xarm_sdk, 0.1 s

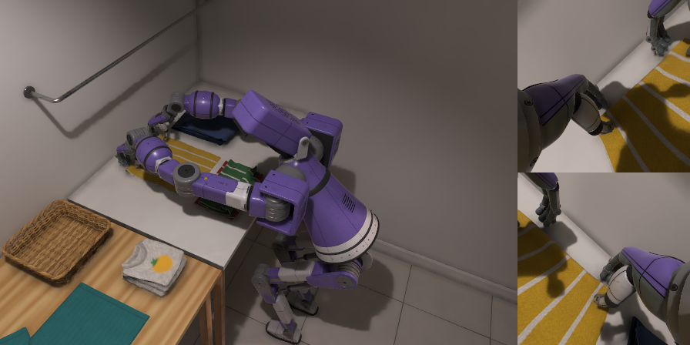R 772 -89 846, -4 0 -100, 98 21 -3, 36, tips 15 22 124, 21 73 125, 4 73 126, -12 75 122. L 770 104 846, -3 0 -100, -98 21 3, 37, tips 15 -22 124, 21 -74 125, 4 -73 126, -13 -74 122. Base. Camera -191 1063 2032, 27 -67 -69, -90 -42 5
right.set_servo_cartesian([771.6, -89.3, 845.8, -178.0, -0.6, 102.3])
right.set_gripper_position(320)
right.move_thumb(15.0, 21.9, 124.3)
right.move_index(21.1, 73.0, 125.3)
right.move_middle(3.8, 73.2, 125.5)
right.move_ring(-12.0, 74.5, 122.0)
left.set_servo_cartesian([770.4, 103.7, 845.8, 178.2, -0.4, -101.9])
left.set_gripper_position(324)
left.move_thumb(15.1, -21.7, 124.3)
left.move_index(20.9, -73.8, 125.2)
left.move_middle(3.9, -72.6, 125.5)
left.move_ring(-12.8, -74.4, 121.9)
base.move(0.0, 0.0, 0.0)

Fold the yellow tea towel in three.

right.set_servo_cartesian([771.9, -88.9, 842.5, -178.0, -0.5, 102.3])
right.set_gripper_position(329)
right.move_thumb(14.9, 20.7, 124.3)
right.move_index(21.2, 72.9, 125.3)
right.move_middle(3.8, 73.1, 125.6)
right.move_ring(-12.0, 74.7, 122.0)
left.set_servo_cartesian([770.2, 103.1, 841.7, 178.3, -0.3, -101.9])
left.set_gripper_position(330)
left.move_thumb(14.7, -20.4, 124.2)
left.move_index(20.8, -73.0, 125.2)
left.move_middle(3.8, -72.4, 125.6)
left.move_ring(-12.8, -75.2, 121.9)
base.move(0.2, -0.1, 0.0)
